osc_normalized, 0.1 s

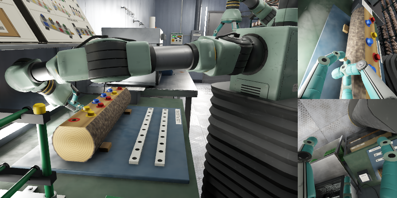R 361 -123 338, 0 0 -100, 0 100 0, 142, tips 0 -82 147, 71 41 147, -71 41 147. L 387 595 103, 48 -68 -56, 9 -60 80, 19, tips 0 -25 112, 12 -7 148, -11 -7 147. Base. Camera -405 731 331, 85 -46 -26, -47 -88 2

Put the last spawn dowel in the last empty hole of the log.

[0.000, 0.000, 0.000, 0.000, 0.000, 0.000, -1.00, 0.000, 0.000, 0.000, 0.000, 0.000, 0.000, 0.000, 0.000, 0.000, -0.042, -0.010, 0.063, -0.044, -0.049, 0.056, 0.95, 0.000, 0.000, 0.000, 0.000, 0.000, 0.000, 0.000, 0.000, 0.000, 0.000, 0.000, 0.000]
